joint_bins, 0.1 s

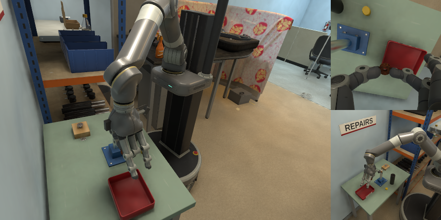R joints -26 42 5 80 -21 67 -76, 621 319 148, 0 3 -100, 4 100 3, 17, tips 0 -23 158, 30 95 176, 0 18 160, -30 106 172. Torso joints 694. Camera 905 732 639, -64 -56 -53, -71 69 12

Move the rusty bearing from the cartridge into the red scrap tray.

125 138 128 118 128 128 131 4 128 128 128 128 128 128 128 128 128 128 128 128 128
